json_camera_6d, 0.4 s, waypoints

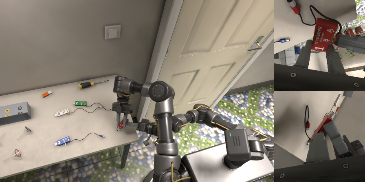R -45 188 1224, -90 -14 42, -39 -19 -90, 0. L -88 190 1215, -8 98 16, 90 14 -41, 29. Camera 1192, 11 -54 -83
{"right": {"position": [-0.045, 0.188, 1.224], "rotation": [-0.203, 0.972, -0.119, -0.388, -0.191, -0.902], "gripper": 0.000}, "left": {"position": [-0.088, 0.190, 1.215], "rotation": [0.421, -0.111, 0.900, 0.904, 0.135, -0.406], "gripper": 0.029}}

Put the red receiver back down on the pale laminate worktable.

{"right": {"position": [-0.024, 0.183, 1.217], "rotation": [-0.276, 0.915, -0.294, -0.324, -0.377, -0.868], "gripper": 0.014}, "left": {"position": [-0.161, 0.177, 1.210], "rotation": [0.539, -0.097, 0.837, 0.817, 0.301, -0.492], "gripper": 0.000}}
